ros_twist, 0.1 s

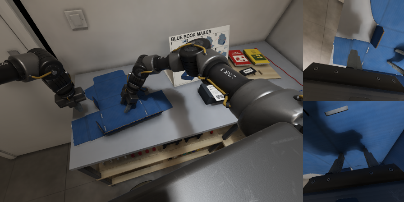R 595 -52 18, -2 47 -88, -100 -5 0, 59. L 604 158 95, 1 -2 -100, 5 -100 2, 0. Base. Camera 116 -27 666, 56 -23 -80, -37 -93 0

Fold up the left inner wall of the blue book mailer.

right_twist: {linear: {x: 0.000, y: 0.000, z: 0.000}, angular: {x: 0.00, y: 0.00, z: 0.00}}
right_gripper: {position: 0.060}
left_twist: {linear: {x: -0.134, y: 0.211, z: -0.096}, angular: {x: 0.16, y: 0.03, z: 0.00}}
left_gripper: {position: 0.000}
cmd_vel: {linear: {x: 0.000, y: 0.000}, angular: {z: 0.00}}
